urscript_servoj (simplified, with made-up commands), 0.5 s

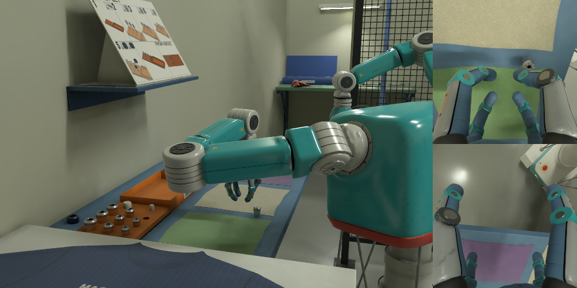R joints 131 62 -119 111 -58 65 146, 431 -213 144, 0 0 -100, 0 100 0, 126, tips 0 -73 123, 72 0 123, 0 72 123, -72 0 123. L joints 52 72 -36 134 -90 102 -27, 344 288 67, 1 -1 -100, -12 -99 1, 34, tips 0 24 123, 24 0 123, 0 -24 123, -24 0 123. Torso joints 316. Base. Camera -624 1021 488, 81 -54 -22, -56 -83 -1
right: servoj([2.2836, 1.0778, -2.0832, 1.9366, -1.0079, 1.1331, 2.5513])
right: rq_move(0)
right: set_thumb([0.000, -0.073, 0.123])
right: set_index([0.072, 0.000, 0.123])
right: set_middle([0.000, 0.072, 0.123])
right: set_ring([-0.072, 0.000, 0.123])
left: servoj([0.9099, 1.2532, -0.6236, 2.3309, -1.5643, 1.7729, -0.4726])
left: rq_move(185)
left: set_thumb([0.000, 0.024, 0.123])
left: set_index([0.024, 0.000, 0.123])
left: set_middle([0.000, -0.024, 0.123])
left: set_ring([-0.024, 0.000, 0.123])
set_torso([0.316])
set_base([0.000, 0.000, 0.0000])

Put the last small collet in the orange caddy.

right: servoj([2.2810, 1.0760, -2.0829, 1.9322, -1.0065, 1.1342, 2.5482])
left: servoj([0.9108, 1.2515, -0.6252, 2.3270, -1.5648, 1.7737, -0.4747])
left: set_index([0.023, 0.000, 0.123])
set_base([-0.005, 0.000, 0.0034])
